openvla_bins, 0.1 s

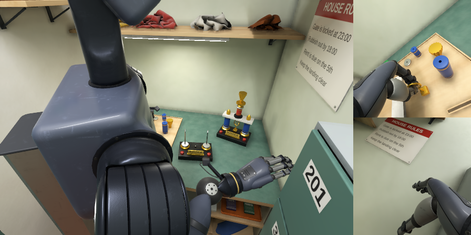R 299 175 570, 82 32 48, 51 -79 -35, 96, tips 15 -12 123, 21 106 124, 4 106 125, -13 107 122, -28 104 102. L -175 33 1234, 1 83 55, -22 54 -81, 0, tips 15 -40 124, 23 -53 125, 7 -54 125, -9 -40 60, -21 -40 55. Base. Camera 1602, -1 -83 -55

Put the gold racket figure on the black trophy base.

128 128 128 128 128 128 255 128 128 128 128 128 128 128 128 128 128 128 128 128 128 128 128 121 124 128 128 128 0 128 128 128 128 128 128 128 128 128 128 128 128 128 128 128 128 128 128
